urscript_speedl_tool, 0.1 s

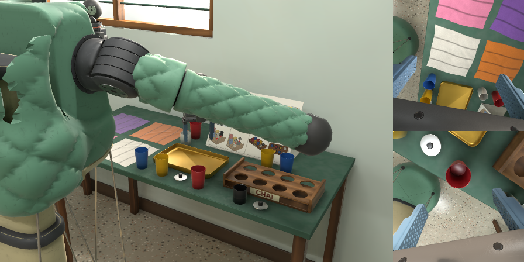R 12 624 1426, 0 100 -1, 97 0 22, 90. L -452 402 1823, 0 100 0, 51 0 86, 110. Base. Camera 1626, 0 39 92, 100 -1 0

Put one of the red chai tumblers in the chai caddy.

speedl(in_tool([-0.002, -0.003, 0.082, 0.00, 0.00, 0.00]), a=5) # right
rq_move(46) # right
speedl(in_tool([0.000, 0.000, 0.000, 0.00, 0.00, 0.00]), a=5) # left
rq_move(0) # left
set_base([0.000, 0.000, 0.00])
